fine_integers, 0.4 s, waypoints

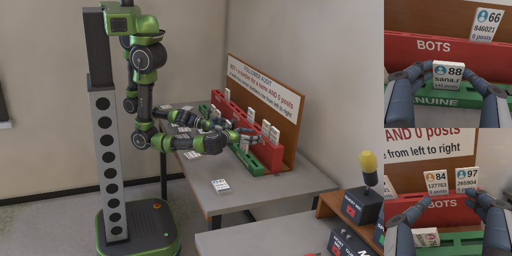R 528 -358 160, 100 -1 -7, -1 -100 0, 65, tips 0 -42 145, 12 40 147, -12 40 147. L 507 -90 92, 99 1 -15, 1 -100 0, 53, tips 0 36 145, 12 -35 147, -12 -35 147. Base. Camera -137 -1562 824, 26 86 -43, 96 -29 1
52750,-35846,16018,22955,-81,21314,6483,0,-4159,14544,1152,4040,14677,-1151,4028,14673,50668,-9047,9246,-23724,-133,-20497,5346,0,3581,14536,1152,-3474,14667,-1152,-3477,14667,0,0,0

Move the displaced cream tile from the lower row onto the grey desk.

49459,-28782,13198,22780,-49,21570,6470,0,-4191,14545,1152,4162,14676,-1151,3979,14680,50712,-9052,9227,-23690,-50,-20633,3825,0,2584,14385,1152,-2772,14568,-1151,-2772,14567,40,94,5
